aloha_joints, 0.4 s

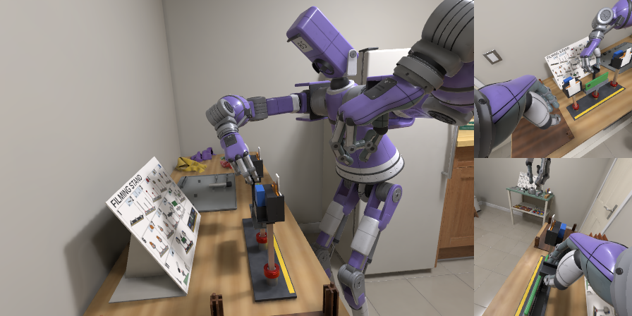R joints 112 -1 -83 43 115 -65 -20, 573 145 1043, -32 16 -93, 45 89 0, 23, tips 15 27 124, 24 63 125, 6 65 125, -10 43 56. L joints 116 62 -59 49 104 -95 -33, 532 452 1160, -13 -22 -97, -86 51 0, 13, tips 15 -33 124, 24 -60 126, 6 -61 125, -10 -40 66. Torso joints 450. Base. Camera 914 755 1283, -42 -87 -25, -89 45 -6
[2.019, 1.074, -1.032, 0.849, 1.813, -1.663, -0.580, 0.13, 0.015, -0.033, 0.124, 0.024, -0.060, 0.126, 0.006, -0.061, 0.125, -0.010, -0.040, 0.066, 1.952, -0.010, -1.454, 0.747, 2.013, -1.131, -0.343, 0.24, 0.015, 0.027, 0.124, 0.024, 0.063, 0.125, 0.006, 0.065, 0.125, -0.010, 0.043, 0.056, 0.450, 0.000, 0.000, 0.000]

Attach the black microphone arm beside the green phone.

[2.018, 1.075, -1.032, 0.850, 1.813, -1.662, -0.579, 0.13, 0.015, -0.033, 0.124, 0.024, -0.061, 0.126, 0.006, -0.061, 0.125, -0.010, -0.040, 0.066, 1.933, -0.024, -1.447, 0.713, 2.015, -1.140, -0.374, 0.08, 0.017, 0.040, 0.121, 0.023, 0.055, 0.123, 0.006, 0.061, 0.124, -0.010, 0.043, 0.056, 0.450, 0.000, 0.000, 0.000]
